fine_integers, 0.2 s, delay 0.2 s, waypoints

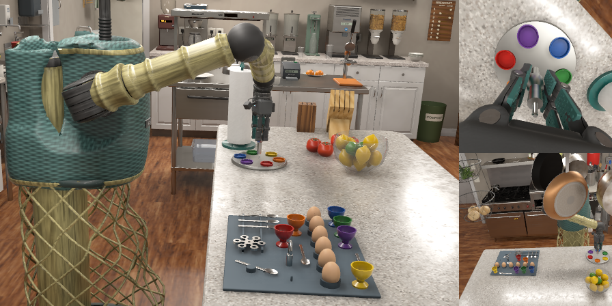R 573 273 114, -1 0 -100, -47 88 0, 26. Base. Camera 750 -1898 665, -13 95 -28, 99 15 4
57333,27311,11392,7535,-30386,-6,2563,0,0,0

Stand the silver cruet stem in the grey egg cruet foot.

57501,27538,11192,7535,-30387,-2,41,-6,0,1
